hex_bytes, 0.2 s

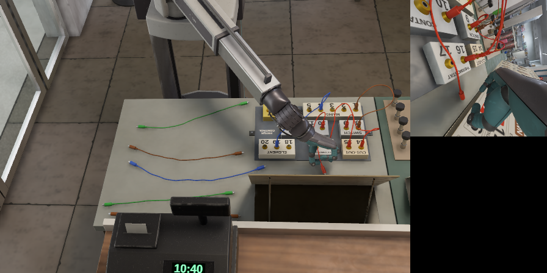R 276 1435 1058, 8 87 -49, 97 4 23, 12, tips 17 26 104, 17 69 105, 6 36 86, -8 32 78, -19 33 71. Base. Camera 1484, -7 76 64, 100 9 0

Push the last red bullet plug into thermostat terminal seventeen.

8748018B280884F818F9380D85B7CF81A7A27CD8018007E28027F97D38077F17E6800800800
